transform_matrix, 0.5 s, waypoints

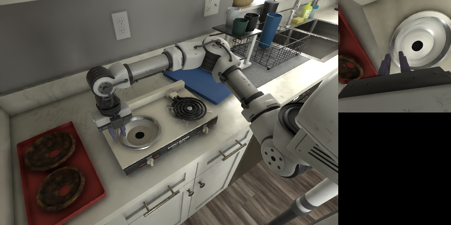R 637 312 89, 0 0 -100, -2 -100 0, 23. Base. Camera 201 393 585, 59 -41 -69, -57 -82 -1
matrix: 1.000 -0.018 -0.001 0.637 -0.018 -1.000 0.001 0.312 -0.001 -0.001 -1.000 0.089; gripper: 0.023
base: 0.000 0.000 0.000

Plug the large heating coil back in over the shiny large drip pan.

matrix: 1.000 -0.014 -0.004 0.679 -0.014 -1.000 0.001 0.131 -0.004 -0.001 -1.000 0.117; gripper: 0.046
